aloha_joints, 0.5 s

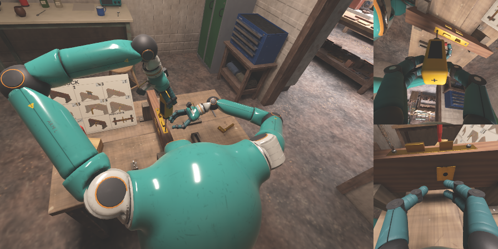R joints 45 61 -47 107 123 -45 25, 414 -70 143, 2 90 -43, 100 -2 -1, 30, tips 0 -24 145, 12 23 147, -12 23 146. L joints 118 56 -67 114 -62 78 108, 338 0 386, 9 -31 -95, 94 35 -3, 36, tips 0 26 145, 12 -28 147, -12 -26 146. Torso joints 484. Base. Camera -170 162 856, 58 -31 -75, -35 -93 11
[2.061, 0.973, -1.175, 1.982, -1.086, 1.369, 1.891, 0.28, 0.000, 0.026, 0.145, 0.012, -0.028, 0.147, -0.012, -0.026, 0.146, 0.785, 1.067, -0.817, 1.869, 2.149, -0.781, 0.438, 0.24, 0.000, -0.024, 0.145, 0.012, 0.023, 0.147, -0.012, 0.023, 0.146, 0.484, 0.000, 0.000, 0.000]

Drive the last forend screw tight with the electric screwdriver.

[2.055, 0.972, -1.181, 1.993, -1.095, 1.365, 1.895, 0.17, 0.000, 0.002, 0.136, 0.012, -0.007, 0.141, -0.012, -0.008, 0.141, 0.787, 1.068, -0.817, 1.869, 2.149, -0.782, 0.439, 0.24, 0.000, -0.024, 0.145, 0.012, 0.023, 0.147, -0.012, 0.023, 0.147, 0.483, 0.000, 0.000, 0.000]
